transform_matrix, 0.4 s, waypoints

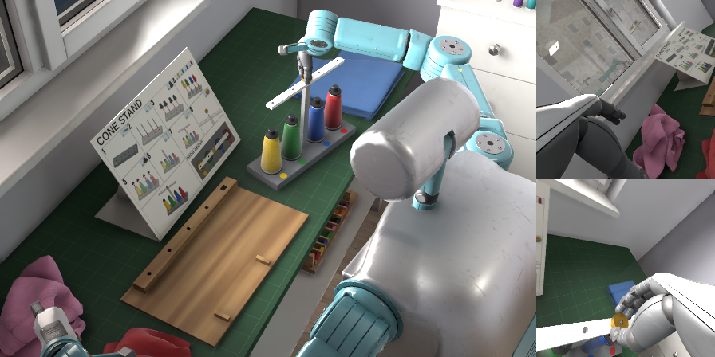R 620 -443 987, 0 0 -100, 64 -77 0, 20, tips 15 29 124, 24 63 125, 7 65 125. L 515 459 996, 34 -14 -93, -88 31 -36, 96, tips 15 12 123, 21 -106 124, 4 -106 125. Base. Camera -173 812 2034, 43 -59 -69, -81 -59 0
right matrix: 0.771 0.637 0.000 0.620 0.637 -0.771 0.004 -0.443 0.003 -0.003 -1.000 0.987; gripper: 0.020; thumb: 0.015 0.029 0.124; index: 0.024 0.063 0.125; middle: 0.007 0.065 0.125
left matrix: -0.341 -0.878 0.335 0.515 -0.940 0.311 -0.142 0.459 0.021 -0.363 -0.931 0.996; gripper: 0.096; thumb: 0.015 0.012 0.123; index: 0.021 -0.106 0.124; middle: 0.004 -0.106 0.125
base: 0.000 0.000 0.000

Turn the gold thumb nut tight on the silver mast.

right matrix: 0.929 0.370 -0.002 0.619 0.370 -0.929 0.000 -0.443 -0.002 -0.001 -1.000 0.987; gripper: 0.025; thumb: 0.015 0.026 0.124; index: 0.025 0.066 0.126; middle: 0.007 0.068 0.125
left matrix: -0.341 -0.878 0.336 0.515 -0.940 0.310 -0.145 0.460 0.023 -0.366 -0.931 0.996
